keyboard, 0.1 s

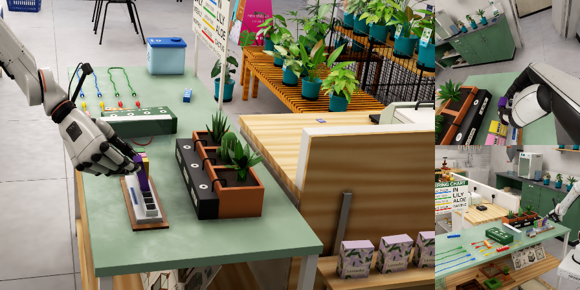R -157 642 1278, 74 60 30, 25 18 -95, 8, tips 23 45 176, 22 86 178, 9 64 89, -14 61 80, -31 59 72. Base. Camera 773, 3 41 91, 100 -7 0

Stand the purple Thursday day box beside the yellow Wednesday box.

> d2 w3 k2 j1 x8
